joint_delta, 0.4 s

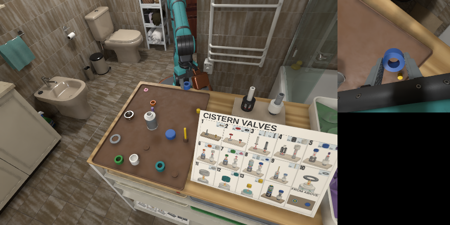R joints 6 -9 106 0 82 -24, 562 -55 104, 0 -1 -100, -31 95 -1, 42. Base. Camera 1304 -191 737, -67 2 -74, 15 98 -11

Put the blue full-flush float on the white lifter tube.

R405552398505554527490 B500500500
